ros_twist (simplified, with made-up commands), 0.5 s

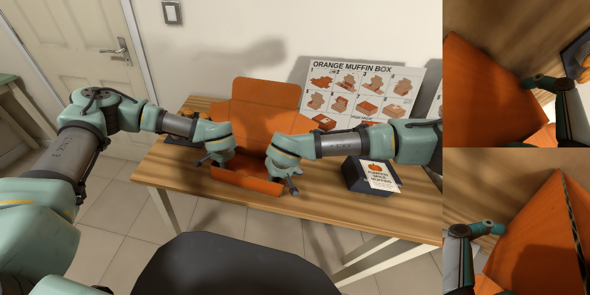R 544 -79 17, 46 -11 -88, 7 99 -8, 10, tips 0 -27 132, 6 -1 129, -7 -1 129. L 565 134 19, 50 8 -86, 16 97 19, 22, tips 0 18 133, 17 -11 132, -16 -9 132. Base. Head 14 44. Camera 102 21 525, 70 17 -69, 24 -97 0

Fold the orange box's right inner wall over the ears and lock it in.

right_twist: {linear: {x: -0.001, y: 0.000, z: 0.000}, angular: {x: 0.00, y: 0.00, z: 0.00}}
right_gripper: {position: 0.007}
right_thumb: {thumb_x: 0.000, thumb_y: 0.000, thumb_z: 0.000}
right_index: {index_x: 0.000, index_y: 0.000, index_z: 0.000}
right_middle: {middle_x: 0.000, middle_y: 0.000, middle_z: 0.000}
left_twist: {linear: {x: -0.001, y: 0.001, z: 0.001}, angular: {x: 0.00, y: 0.00, z: 0.00}}
left_gripper: {position: 0.023}
left_thumb: {thumb_x: 0.000, thumb_y: -0.003, thumb_z: -0.002}
left_index: {index_x: -0.003, index_y: 0.001, index_z: 0.000}
left_middle: {middle_x: 0.003, middle_y: 0.002, middle_z: -0.002}
cmd_vel: {linear: {x: 0.000, y: 0.000}, angular: {z: 0.000}}
head: {pan: 0.00, tilt: 0.00}
